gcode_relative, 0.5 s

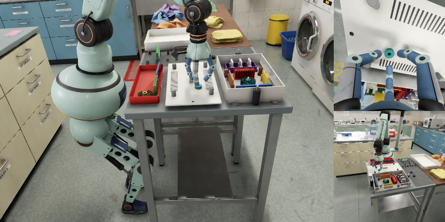R 373 -191 55, -1 0 -100, 30 95 0, 42, tips 0 -29 147, 25 14 146, -25 15 147. Base. Camera 276 -1119 513, -3 84 -54, 100 -1 -7

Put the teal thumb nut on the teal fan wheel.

G91 G1 X-0.3 Y0.9 Z-23.1 A0.1 B-0.2 C-0.3 S26.1
M100 (thumb) 0.0 9.3 -0.1
M100 (index) -6.6 -3.5 -0.6
M100 (middle) 8.2 -4.3 0.0
